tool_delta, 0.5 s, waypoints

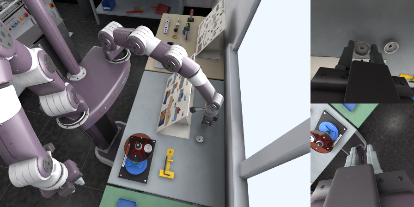R -280 606 85, 1 100 -1, -76 0 -65, 23. L 252 882 435, 0 100 0, -32 0 -95, 39. Base. Camera 1737, -3 84 55, 100 3 0

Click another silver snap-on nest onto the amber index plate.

R500500500 L491560495499501434490 B500500500
